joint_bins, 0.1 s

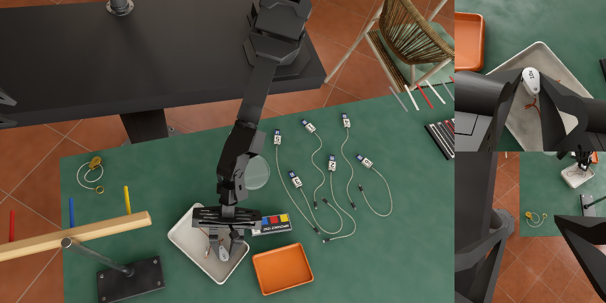R joints 32 -12 117 36 53 86, 321 -193 227, 9 62 -78, 93 23 29, 66. L joints 31 45 78 142 -20 49, 631 178 22, 66 -15 -73, -23 -97 -1, 21. Camera 721 107 735, -43 17 -89, 21 97 8

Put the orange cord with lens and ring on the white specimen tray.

128 128 128 128 128 128 255 128 128 128 129 128 128 43
